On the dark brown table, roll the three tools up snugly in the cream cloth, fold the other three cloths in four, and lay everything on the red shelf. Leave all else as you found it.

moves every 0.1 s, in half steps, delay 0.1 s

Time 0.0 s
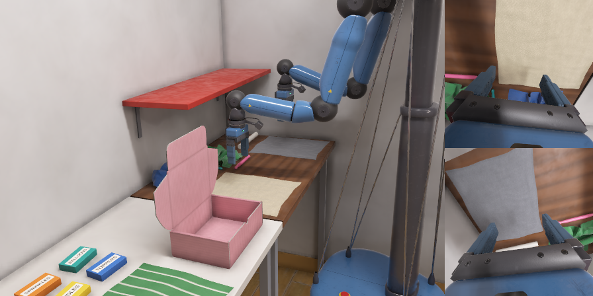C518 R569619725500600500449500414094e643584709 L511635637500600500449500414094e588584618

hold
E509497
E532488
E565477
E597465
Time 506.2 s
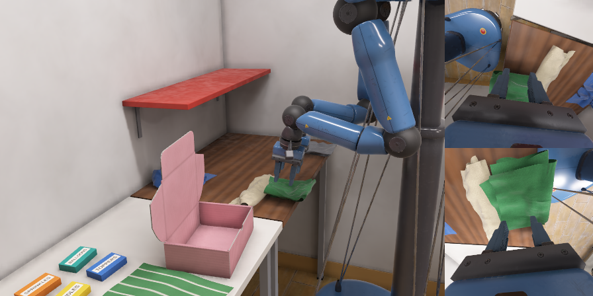C518 R554636604481598496593517467047e636593642 L545636577487598513407483533040e619587525

R448482555508506507500 L434480534500502509500
R447482553508506507496 L433480535501504511496
R446482549510506507500 L434482533501504511500
R444482550510506507496 L433482531501504511497
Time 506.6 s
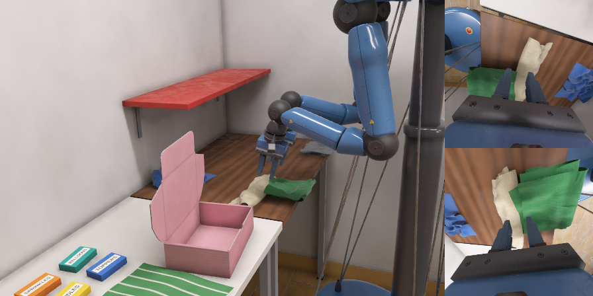C518 R543632615476597502590523464032e630593640 L530632585480597513410476536032e607591533

R446482549508506507500 L432482533501504511500
R448482550508506507500 L434482534498502510497
R451482547508504507500 L442482531500502509500
R459486541507504506497 L450484525500502509500
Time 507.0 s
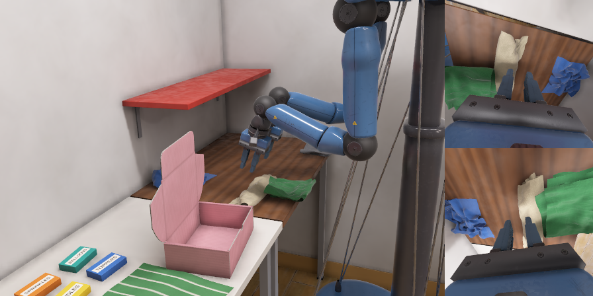C518 R531628626471595509587530461028e623592639 L515628592473595513413470538026e595593541

R473490528506504504500 L464488517501502506500
R484492514 L481494511
R494496505 L491496504
R498498501
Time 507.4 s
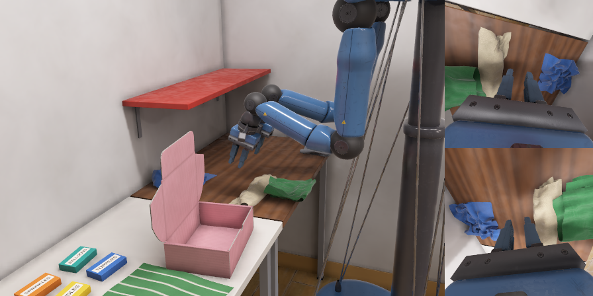C518 R524626633469594514586534461025e618592639 L507625596469594514414466539026e589593545

hold
hold
R500502500 L501502502
R500510500e503510501 L500510500e502510499
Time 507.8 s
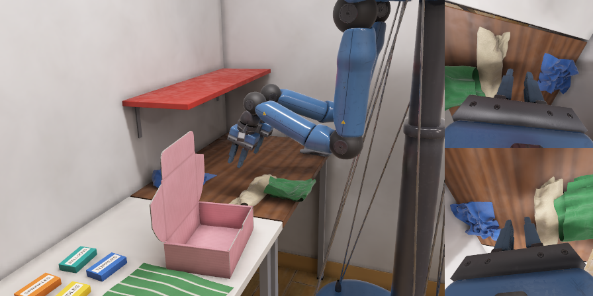C518 R524626633469594514585534461025e617592639 L507625596469594514414466539026e588593545

R500524500e503526501 L502526499e502526499
R502540499e503538501 L502540499e502538499
R500548500e504542500 L500548500e502542499
R500548500e503542501 L500548500e502542499
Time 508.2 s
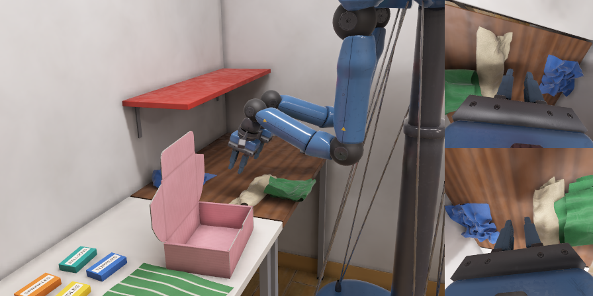C518 R524632633469594514585534461025e618596639 L507632596469594514414466539026e589598545

R500542500e503542501 L500542500e502542499
R500534500e500540500 L500534500e500540500
R500522500e497534499 L500520500e496536502
hold
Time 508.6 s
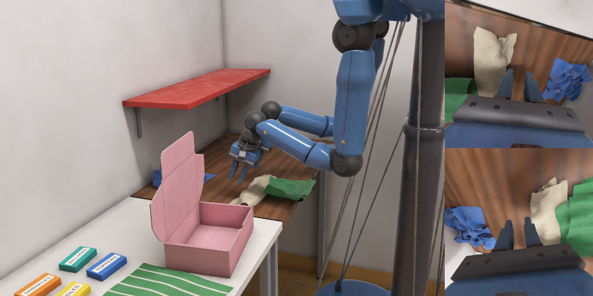C518 R524641633469594514585534461025e618606639 L507641596469594514414466539026e589607545

hold
hold
L502502499498500501500
hold
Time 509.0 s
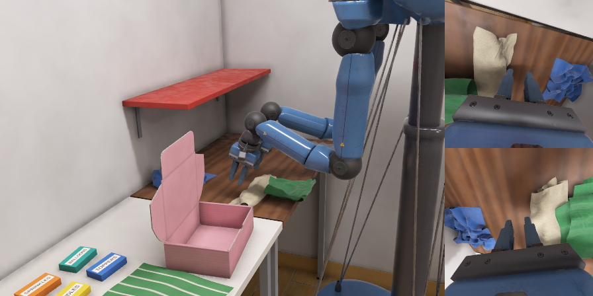C518 R524642633469594514585534461025e617608639 L507641596469594514415466539026e589610545

R498500501 L496500502
R491500504501500502500 L489502505
R480502509 L480504509501500502500
R465504516501500502500 L467504515
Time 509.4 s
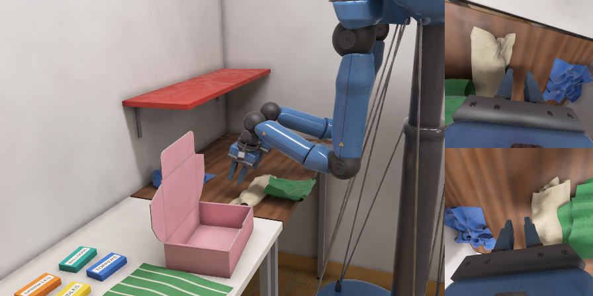C518 R521642634468594514585535461025e616607639 L504642597468594514415465539026e587609546

R453506522501500502500 L454506519501500502500
R445508523502500504500 L443508524502500504500
R439508526 L438510528502502504500
R437508527502500504500 L438508528502502504500
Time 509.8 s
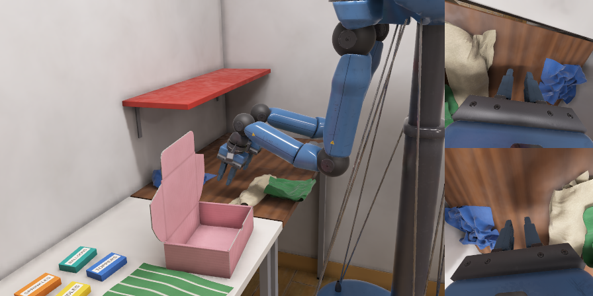C518 R510644639467593515585537461025e607605639 L493644602466593515416463539026e578608552

R438508528502500505500 L439508526502500504500
R439506526 L439508526502500504500
R443506524502500504500 L442506527502500504500
R448506522502500504500 L449506523502500504500
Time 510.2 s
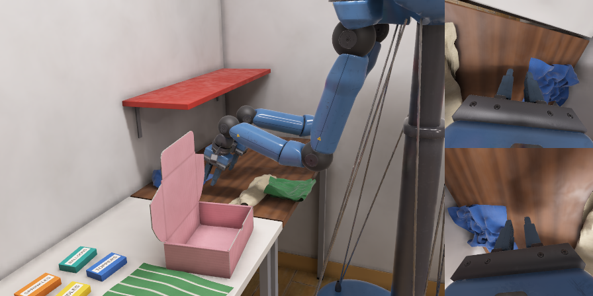C518 R497645644464592516584539461025e599602640 L480645607465592516417461539026e570606557

R460504518502500504500 L459506517502500504500
R473502512 L473502512
R487500506 L485500507
R496498502
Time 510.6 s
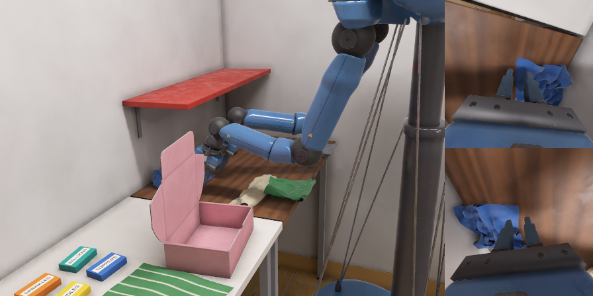C518 R489646648463591517583541462025e591598641 L472647611463591516417460539026e563604561

R500500500
hold
hold
R498502501500502500500 L496502502
R494504505 L493504503
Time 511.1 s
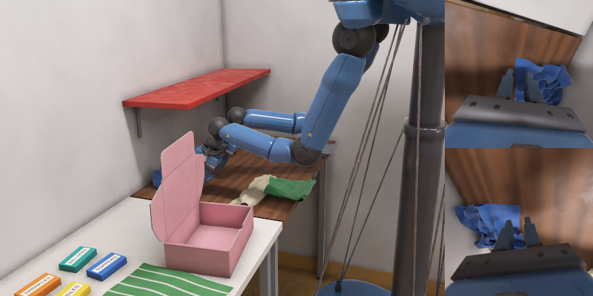C518 R489646648463591517583541462025e591598641 L472647611463591517417459539026e562603561

R486506508500504500500 L485506507
R479508512500506500500 L479510507
R474512516500508500500 L476512509
R477514517500510500500 L476514509
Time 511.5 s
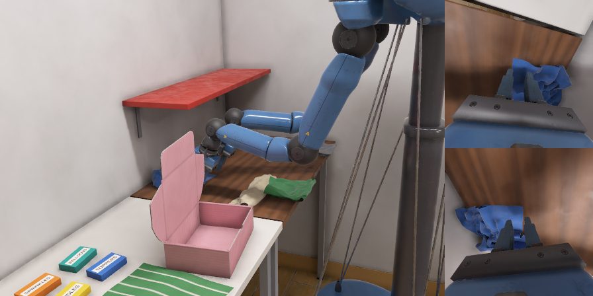C518 R486648650463591518582541459025e587596641 L469648612463591516417459539026e560602562

R480512514501510502500 L479514507
R484512509501510502500 L485512505
R490514507500508500500 L489510505
R494512505 L495512502
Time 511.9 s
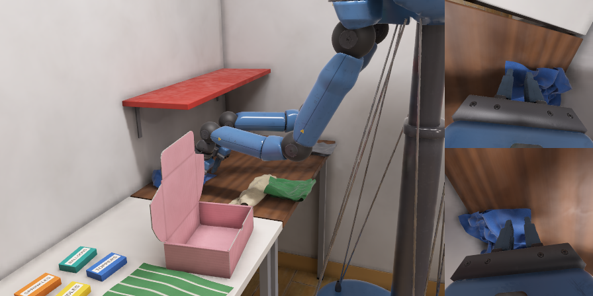C518 R482651653465591521578541453025e582593641 L464651614463591516417460539026e555600564

R495512504500504500500 L496512502
R497512503 L496512502
R496512502500502500500 L498510501
R498512501500502500500 L500510500
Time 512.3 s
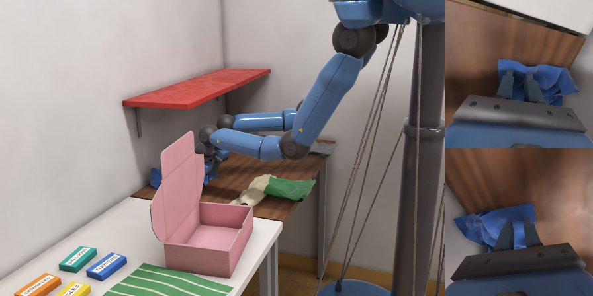C518 R480654654465591522577541451025e580591642 L463654615463591516417460539026e554599565

R498508501500502500500 L500510500
R500508500500502500500 L500508500
R500508500 L500506500
hold
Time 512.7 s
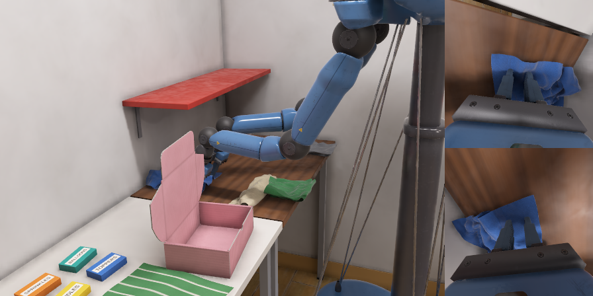C518 R480656654466591523576541450025e579590642 L463656615463591517417459539026e554599565

R501508502 L500508500
hold
R505508502 L504508500
R512508503499498498500 L509508500499500498500
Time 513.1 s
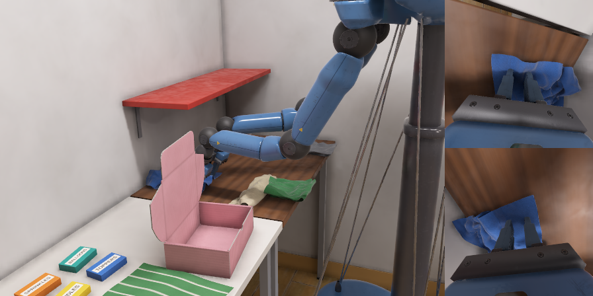C518 R480656654465591523576541450025e579590642 L463656615463591517417459539025e554599565

R523510507498498495500 L517508499498500495500
R531510510497496493500 L523508498497500493500
R535510510497494493500 L527508496497500493500
R538510511495494494500 L531508497497500493500
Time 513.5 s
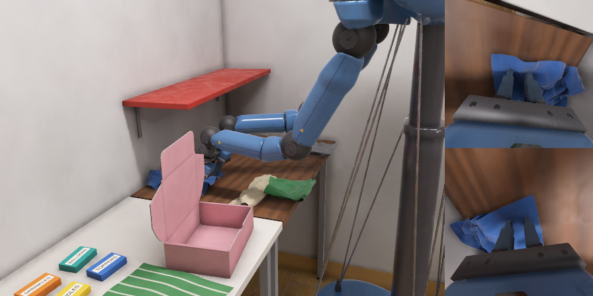C518 R485656655468593520579538451025e583593643 L467656614466593515416463539025e556600565

R541510512496494491500 L531508497497500493500
R541510512496494491500 L531508497496500491500
R542510514496494491500 L534508498496500491500
R542510514496494491500 L534508498496500491500
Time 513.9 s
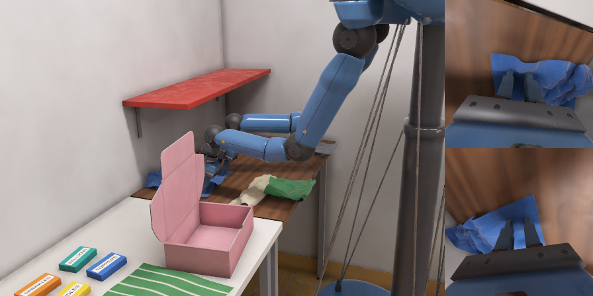C518 R492656658471595516582533453025e588596644 L473656614470595513414467540025e558601564

R543510511496494491500 L533508496496500491500
R543510511496494491500 L531508497496500491500
R541510512497494493500 L531508497496500491500
R536510512497494493500 L530508497497500493500
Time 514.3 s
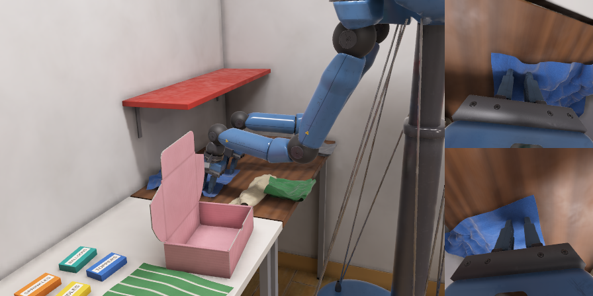C518 R501657660476596512586527456025e593599646 L479657613476596511412474540025e560602564

R533510509498496492500 L526508499497500493497
R527510507499496494500 L522508499
R520510506498496495500 L516508497498500496500
R515510504 L512508497498500496500
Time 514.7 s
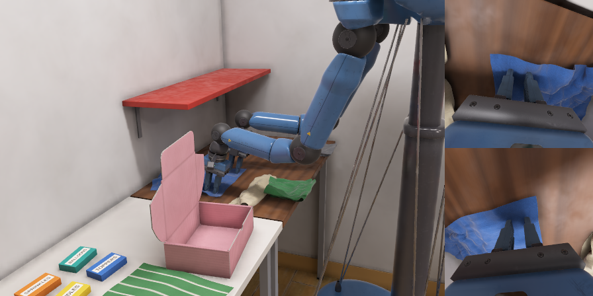C518 R506657662479597509588523459025e597601647 L484657613479597509412477541023e562603563

L506506499498500496503
L502506499
hold
hold
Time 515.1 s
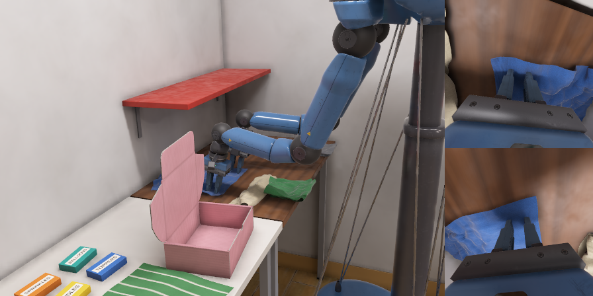C518 R507657662480598509589522459025e598602647 L485657613481598509411479541025e562603563

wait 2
R503504503 L502504499
R503500503501500497503 L500498500498502501503
R503492501499500498500 L500492500497502499500
R501486502498500496508 L499486498498500496508
R502488505496500491500 L502488495496500491500
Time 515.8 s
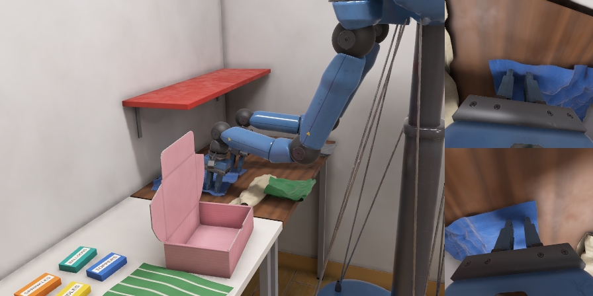C518 R508656662481598508589520459025e598602647 L485656613482598508411480542025e562603563

R507494510492500484517 L508494488492500484517
R511502515490500478500 L507500481490500478500
R512506517489500476500 L508506479489500476500
R509506511493500484500 L505506487493500484500
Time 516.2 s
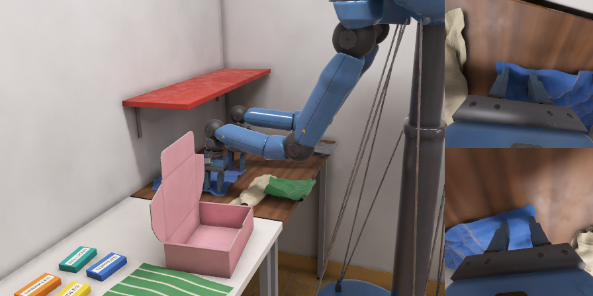C518 R510656665497600501591504458042e590597650 L486655609497600501410497542042e556600566

R504506505 L502508495
R502510499 L503508497
R502510499 L504510498
R502510499 L500512500
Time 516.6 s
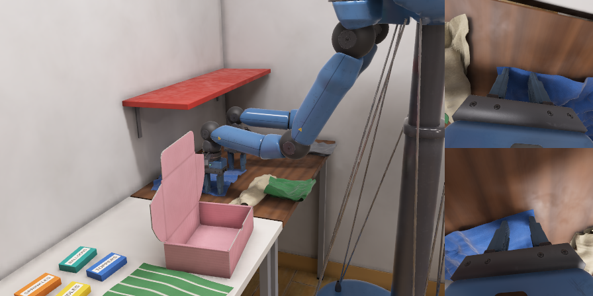C518 R510657666499600500591501458042e589596651 L487657608500600500409500542042e555599566

R502512499 L498512501
R500510500 L500508500
R500510500 L500510500
hold
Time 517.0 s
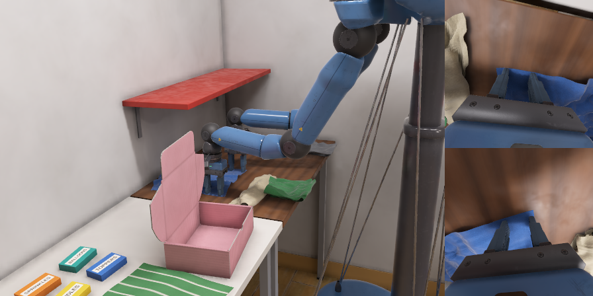C518 R510658666499600500591501458042e589596651 L487658609499600500409500542042e555599566

R500510500500500500495 L500510500500500500494
hold
R500510500500500500494
hold
R498510501500500500495 L500510500500500500495
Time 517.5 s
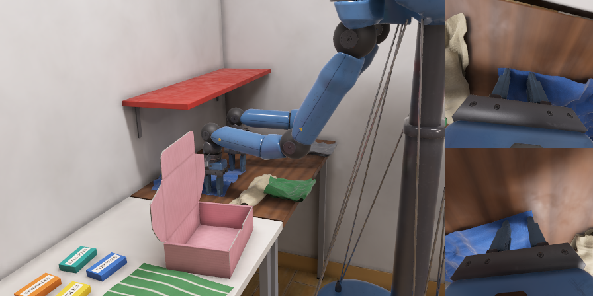C518 R510658666499600500591500458037e589596651 L487658609500600500409500542036e554599567

hold
R498510501500500500495 L500510500500500500495
hold
R500510500500500500494 L500510500500498500494
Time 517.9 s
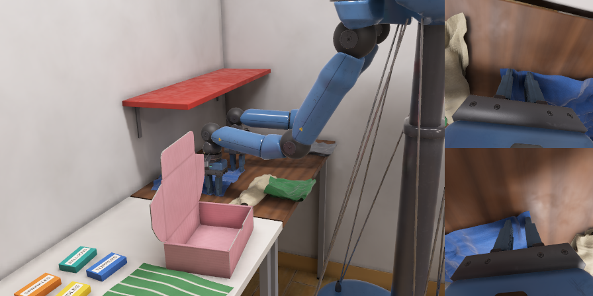C518 R510658666500600500591500458027e588596651 L487658609500600500409500543027e554599566

hold
R500510500500500500495 L500510500500500500495
hold
R500510500500500500495 L499510498500500500495
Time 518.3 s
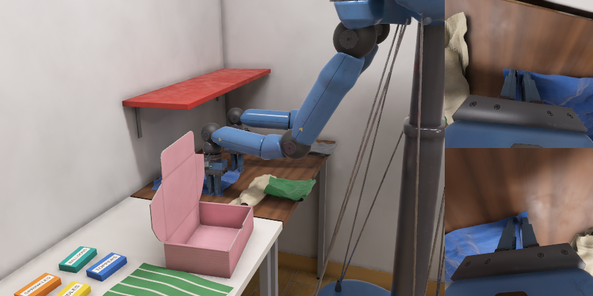C518 R510658666499600500591501458017e589596651 L487658609499600500409500542017e555599566

hold
hold
hold
R500510500500500500494 L500510500500500500494
R500510500500500500494 L500510500500500500494
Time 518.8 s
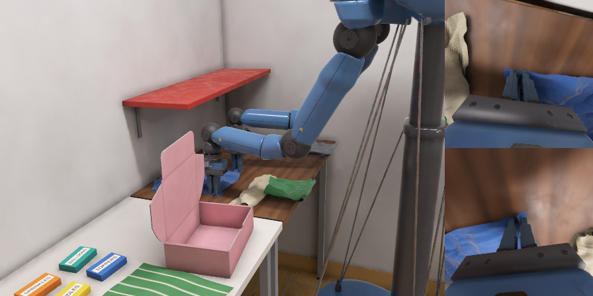C518 R510658666499600500591501458007e589596651 L487658609499600500409499542007e555599566

R498510501
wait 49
R498502501 L498502501
hold
R496502502500500500495 L498502501500500500495
